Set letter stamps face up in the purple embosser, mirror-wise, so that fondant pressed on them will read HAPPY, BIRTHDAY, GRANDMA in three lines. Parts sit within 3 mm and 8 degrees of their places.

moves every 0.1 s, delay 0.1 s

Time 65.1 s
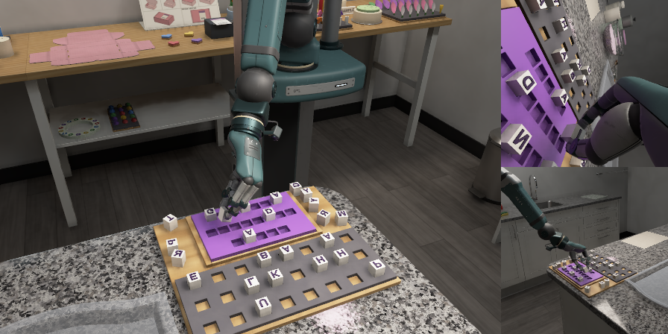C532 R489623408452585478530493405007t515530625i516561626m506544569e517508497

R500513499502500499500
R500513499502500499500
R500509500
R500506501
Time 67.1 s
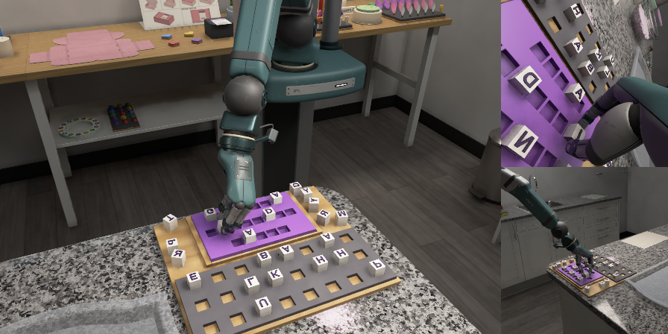C532 R488630406460592502526513404008t515529625i516562626m506544569e515514491

Ri500505500
Rt500498500
Ri500503500
hold
Ri499503501
hold
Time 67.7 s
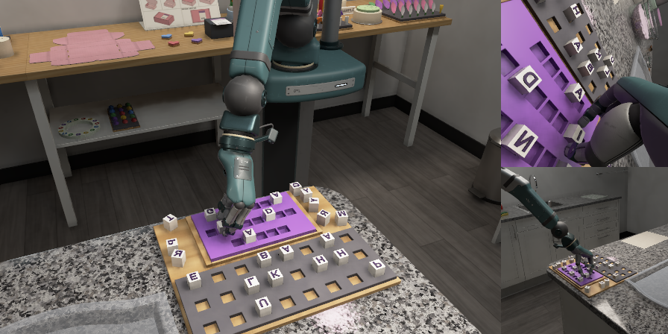C532 R488630406460592502526513404015t515525625i516567625m506544569e515514491

R500499500
R500497499i500502500
R499491499
R501484499i500500499m500500502
R509484496500499499500i500499500m500499503
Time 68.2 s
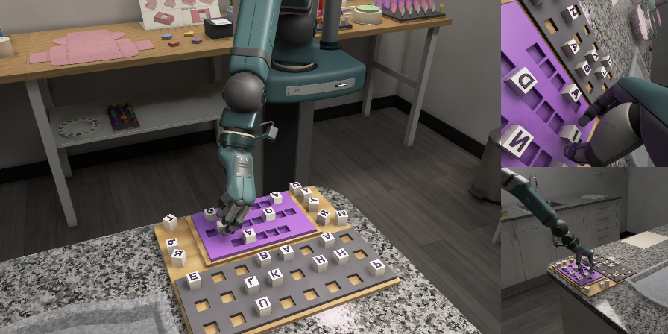C532 R488628406460592502526513404016t515525625i515569626m506544569e515513492

R519489490501498498500m500499504
R531494482502496497500m500500502
R541495476503495497500m500500502
R546499473503495496500m500501502
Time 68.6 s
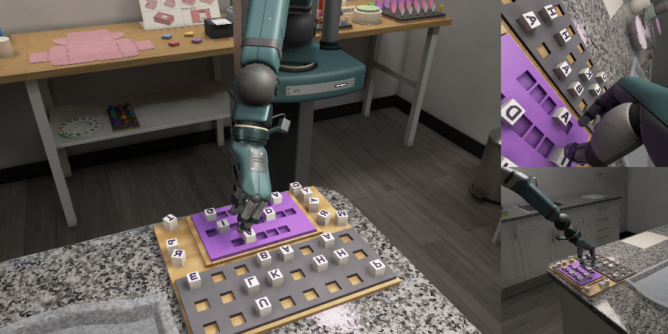C532 R497623401463593502530514406015t515525625i515568626m506543572e518512492

R546503474503496496500
R538506479503497497500
R529506485502497498500
R517505492
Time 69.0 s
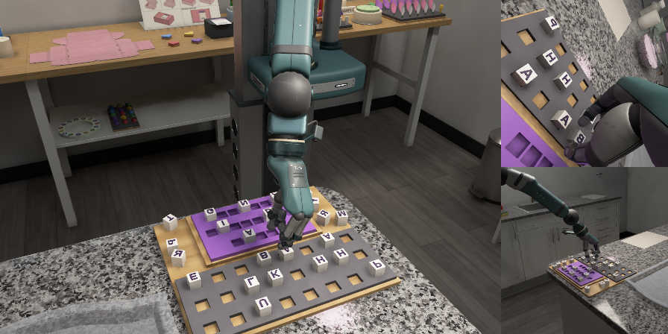C532 R513625392466594505536517408015t515525625i515568626m506544574e524517486

hold
hold
hold
R500507500
R500514500500499500500
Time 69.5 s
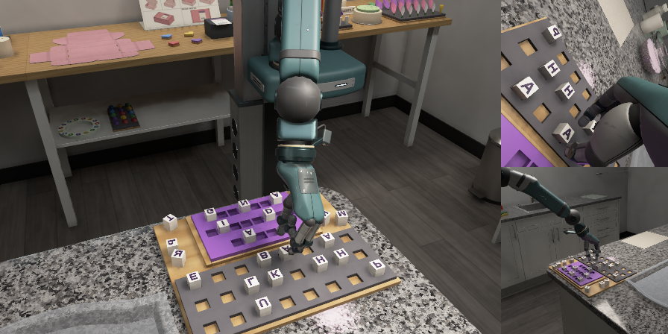C532 R516625390467594504537517409015t515525625i515568626m506544574e525518484

R500516500
R500512500t501506500i500494500
R500506500
R500502500i500493500
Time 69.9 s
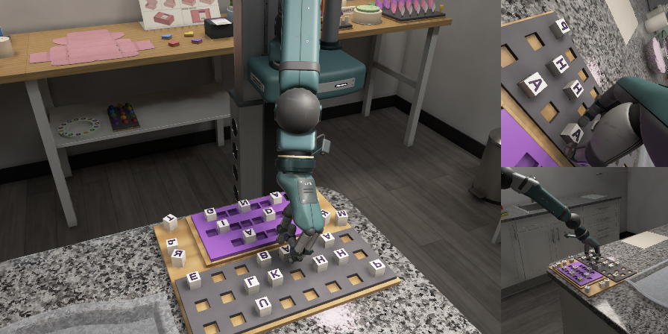C532 R516631390467594504537517409014t515526625i515567626m506544574e525521482

R500500500500500500500t500505500i501493500
Rt500501499i500497499
Rt500504498i500495498m500500498
R500499500m500500497
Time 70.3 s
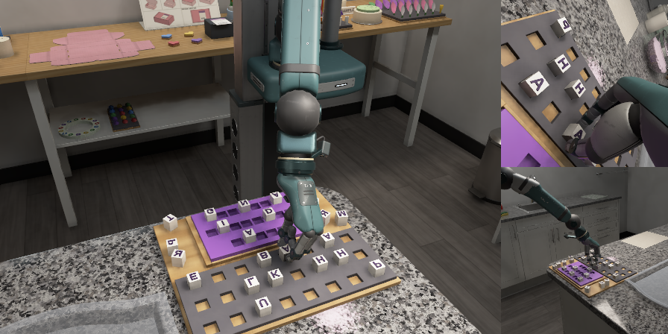C532 R516631390467594504537517409007t515530625i516562626m506544574e525521482

R500494500t500507499i501495499
R500488500t500506499m500500497
R500480500
R499477502
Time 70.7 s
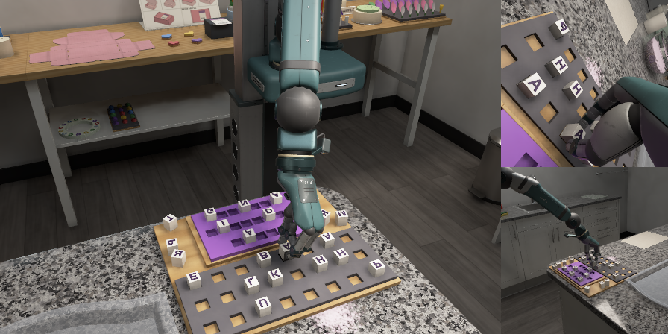C532 R516629390467594504537517409007t515531624i516562626m506544571e525520483

R493480510497499502500
R485487522493498504500
R475492537489498506500i501494498m500500498
R468494548486498509500
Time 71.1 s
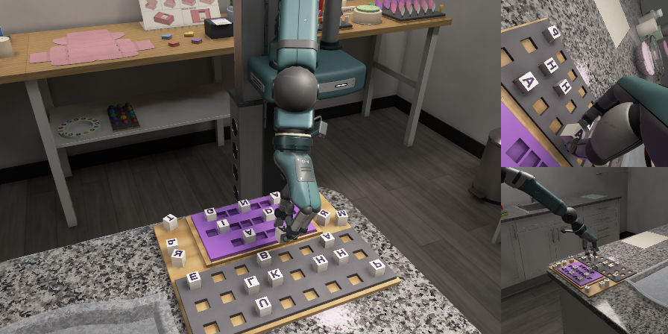C532 R513621394464593499538514409007t515531624i516562626m506544570e525514489

R463499553485498511500
R464505552486499512500
R470509543489500511500
R477509531492501508500
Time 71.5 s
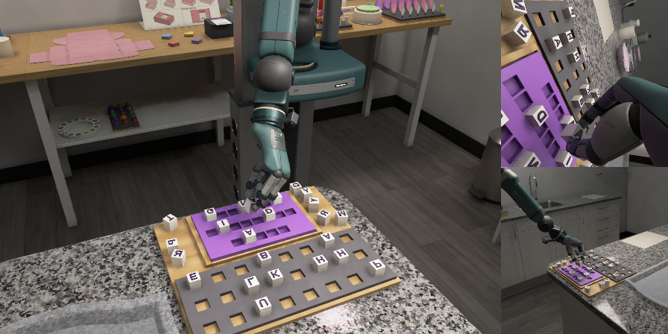C532 R500620413452585480540501408007t515531624i516561626m506544568e522504502

R486506516495501505500
R493503506
hold
hold
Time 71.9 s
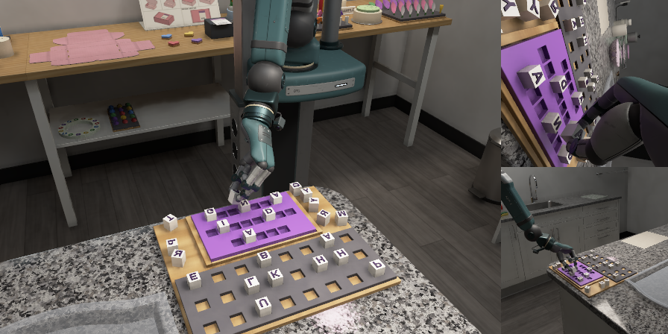C532 R494623421445579473539496408007t515531624i516561626m506544568e519504504

hold
hold
R500506500500501499500
R500513500499502498500t501505499
R500513500
